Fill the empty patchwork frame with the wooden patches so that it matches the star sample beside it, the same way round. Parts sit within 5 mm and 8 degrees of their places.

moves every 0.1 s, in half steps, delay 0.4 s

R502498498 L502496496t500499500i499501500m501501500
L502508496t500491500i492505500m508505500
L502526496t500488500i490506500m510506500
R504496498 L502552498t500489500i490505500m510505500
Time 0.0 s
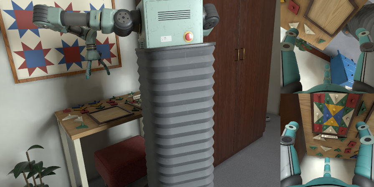C516 R507561612500600500402500482142t500418647i571541647m429541647e564527579 L425545541500600500598500518142t500582647i571459647m429459647e391464483

L502572498t500492500i490505500m509505500
L502588498t500494500i490505500m510506500
L502594498t500495500i491506500m509506500
L502596496t500495500i491506500m509506500
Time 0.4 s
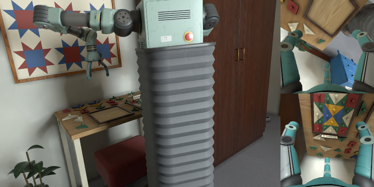C516 R507561612500600500402500482142t500418647i571541647m429541647e564527579 L425549541500600500598500518124t500570647i561465647m439465647e391465485

L502596496t500493500i490506500m510505500
L502596496t500492500i490506500m510505500e509520576
L502596498t500491500i490506500m510506500e515516590
L504590500t500492500i490506500m510506500e534492631
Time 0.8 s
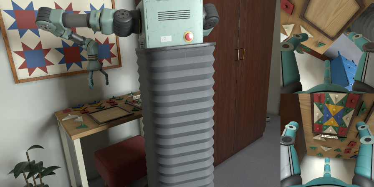C516 R507561612500600500402500482142t500418647i571541647m429541647e564527579 L425562541500600499598500518104t500563647i551471647m449471647e391466491

L504570498502500500500t500492500i489506500m510506500e556464659
L504540496t500491500i489506500m511506500e556464635
Lt500488500i489506500m511506500
Lt500488500i489506500m511506500
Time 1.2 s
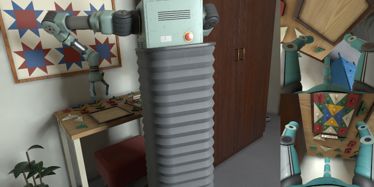C516 R507561612500600500402500482142t500418647i571541647m429541647e564527579 L425579541500600500598500518079t500553647i539478647m461478647e392469503

Lt500487500i489506500m511507500
L500496496500500500500t500487499i495503499m505503499
Lt500487499i496503499m505503499
Lt500497499i495503498m505503498
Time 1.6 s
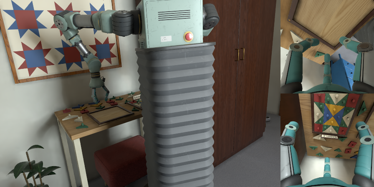C516 R507561612500600500402500482142t500418647i571541647m429541647e564527579 L425587541500600500598500517051t500540647i526485647m474485647e399464523

Lt500491496i484509493m516509493
Lt500496500i500500501m500500501
Lt500498501m496498502
Lt500500502i507496503
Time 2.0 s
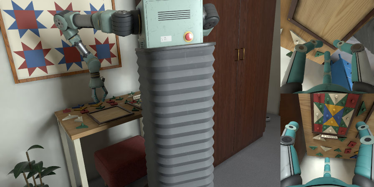C516 R507561612500600500402500482142t500418647i571541647m429541647e564527579 L425586541500600500598500518026t500524646i517490646m483490646e400464524

Lt500497499i495503498m505502498
L496496498500498502500t500488494i483509490m516509490
L486494502502494504500t500499501i502499501m498499501
L470490506504488506500
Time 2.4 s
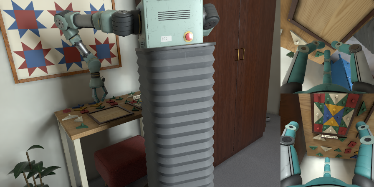C516 R507561612500600500402500482142t500418647i571541647m429541647e564527579 L425586541500600500598500518021t500521646i515492646m485492646e400464524

L454486507508484508500
L436480509510478512500
L422478509512474514500
L410474509512468516500
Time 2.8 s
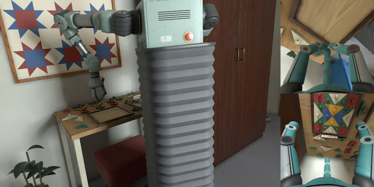C516 R507561612500600500402500482142t500418647i571541647m429541647e564527579 L423586541499600500598501519010t500516645i510495644m490494644e400464524

L402472505514464516500
L392470498516458516500
L388472490516454514500
L386476482516450514500e479512414
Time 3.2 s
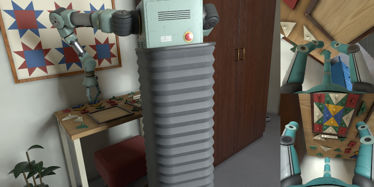C516 R507561612500600500402500482142t500418647i571541647m429541647e564527579 L412584543492600505595506532021t500519647i516491647m484491647e397462517

L388482474516446512500
L394490466518444510500e483536410
L405500461518442506500e487546412
L417512459518442502500e489562414
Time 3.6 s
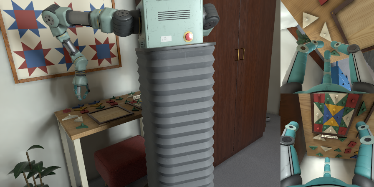C516 R507561612500600500402500482142t500418647i571541647m429541647e564527579 L393579543482598511583509555021t500519647i516491647m484491647e394460505

L431524459516442498500e493574422
R502496498 L445536465514444496500e497586432
L458546473512446494500e501600442
L470554486512450492500e507610452
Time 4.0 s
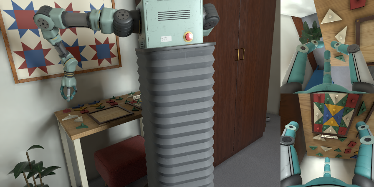C516 R507561612500600500402500482142t500418647i571541647m429541647e564527579 L373579537473595513557505582021t500519647i516491647m484491647e390467485

L480556498510454492500e510616468
L488556514506458492500e514616488
L496550530504464492500e516612510
L503544546502468492500e518608530
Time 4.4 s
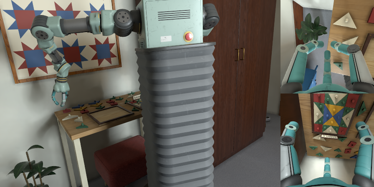C516 R507561612500600500402500482142t500418647i571541647m429541647e564527579 L365585533472595512532497595021t500519647i516491647m484491647e390477477

L509538556500472490500e521600542
L515532566498476490500e523592558
L523524574498478488500
L531516580498482486500
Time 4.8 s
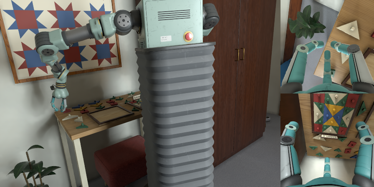C516 R507561612500600500402500482142t500418647i571541647m429541647e564527579 L362595536475596509508493599021t500519647i516491647m484491647e392495474

L539508585498486486500
L543500587496488486500
L547494587496490486500
L549486585498492486500
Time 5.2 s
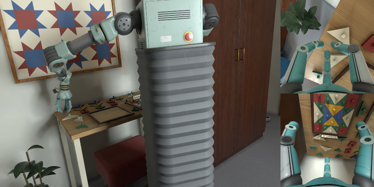C516 R507561612500600500402500482142t500418647i571541647m429541647e564527579 L365601549481598504491494599021t500519647i516491647m484491647e396513485

L549482581498494486500e529524584
L547478575498496488500e529518578
L545476569498498490500e527514574
L541474559498498492500e523506566
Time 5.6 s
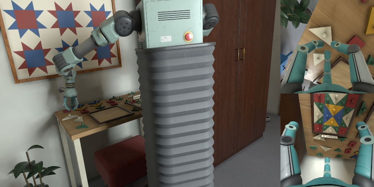C516 R507561612500600500402500482142t500418647i571541647m429541647e564527579 L373601564490599502485497599021t500519647i516491647m484491647e400519499

L535476549500500492500
L527478538500500494500
L522482528500500494500
L516486518
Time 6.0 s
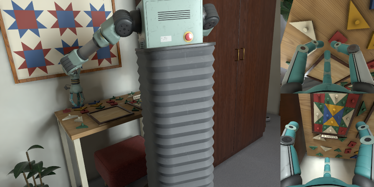C516 R507561612500600500402500482142t500418647i571541647m429541647e564527579 L379599575496600501483499598021t500519647i516491647m484491647e403521508

hold
hold
hold
hold
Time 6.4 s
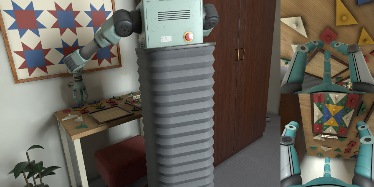C516 R507561612500600500402500482142t500418647i571541647m429541647e564527579 L384596582500600500482500598021t500519647i516491647m484491647e406521516

hold
hold
L504494496
hold
L504494494
L504494496
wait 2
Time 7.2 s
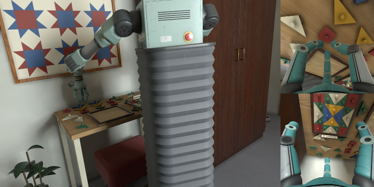C516 R507561612500600500402500482142t500418647i571541647m429541647e564527579 L384595582500600500482500598021t500519647i516491647m484491647e406521516

L502498498
L504514498
L504530498e514510518
L504542496e518514522
L502542496500500502500
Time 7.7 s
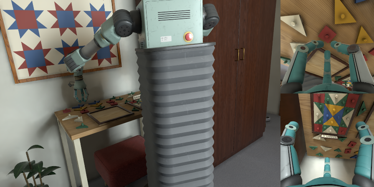C516 R507561612500600500402500482142t500418647i571541647m429541647e564527579 L384595582500600500482500598021t500519647i516491647m484491647e405521515

L504530498
hold
hold
L502496496
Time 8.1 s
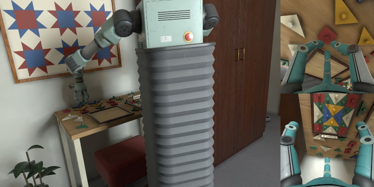C516 R507561612500600500402500482142t500418647i571541647m429541647e564527579 L385599582500600500482500598021t500519647i516491647m484491647e407522517

hold
hold
hold
L502514498
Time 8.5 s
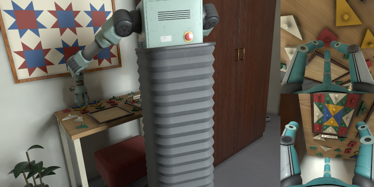C516 R507561612500600500402500482142t500418647i571541647m429541647e564527579 L385604582500600500482500598021t500519647i516491647m484491647e408523518

L504530498
L504544498
L504546498t500495500i496502500m504502500
L502536496i495503500m505502500
L504522498t500494500i495503500m505502500
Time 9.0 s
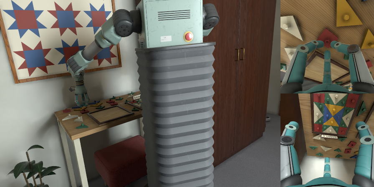C516 R507561612500600500402500482142t500418647i571541647m429541647e564527579 L384606582500600500482500598021t500519647i516491647m484491647e409524519

L504508496t500494500i495503500m505503500
L504502498t500494500i495503500m505503500
Lt500498499i497502499m502502499
L504500496t500495497i493504496m506504496
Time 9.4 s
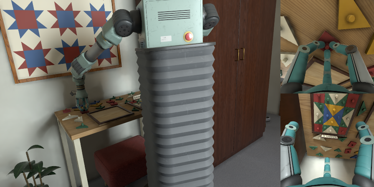C516 R507561612500600500402500482142t500418647i571541647m429541647e564527579 L384613582500600500482500598012t500514647i512493647m488493647e413527522

L504486496t500492495i489506493m510506493
L506468494t500490495i488507493m511506493
L516446482t500491495
L533434462
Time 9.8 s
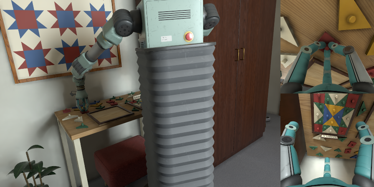C516 R507561612500600500402500482142t500418647i571541647m429541647e564527579 L384613582499600500482500598009t500512648i511494648m489494647e413527522

L557440433
L577452411
L592472395500498498500
L596484389e474486398
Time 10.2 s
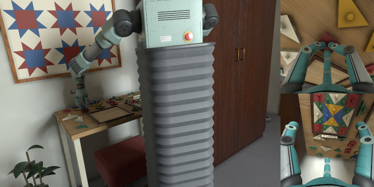C516 R507561612500600500402500482142t500418647i571541647m429541647e564527579 L386608581499600500482500598007t500511647i510494647m490494646e410526519

L598494387
L598496387
L598498389
L596502389
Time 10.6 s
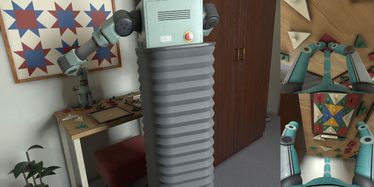C516 R507561612500600500402500482142t500418647i571541647m429541647e564527579 L398601566499600500482500598007t500511646i510494647m490494646e402521501

L594506391500498498500
L588510397
L571510417
L553508439
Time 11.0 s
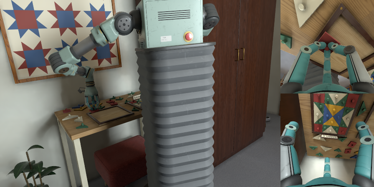C516 R507561612500600500402500482142t500418647i571541647m429541647e564527579 L416601546500600500482500598007t500511646i510494647m490494646e398517482

L531504464
L516500482498500500500
hold
hold
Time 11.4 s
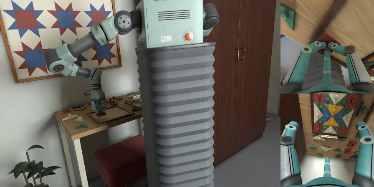C516 R507561612500600500402500482142t500418647i571541647m429541647e564527579 L427603532500600501481499598007t500511646i510494647m490494646e397515476

hold
hold
hold
hold
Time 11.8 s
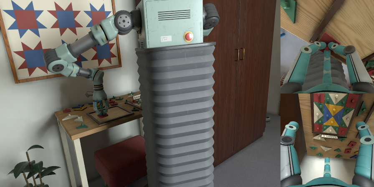C516 R507561612500600500402500482142t500418647i571541647m429541647e564527579 L430604529500600500481500598007t500511646i510494647m490494646e398515474

L500498500
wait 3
L502508498i489508493m511505495
L502520498
L502530498500498500500
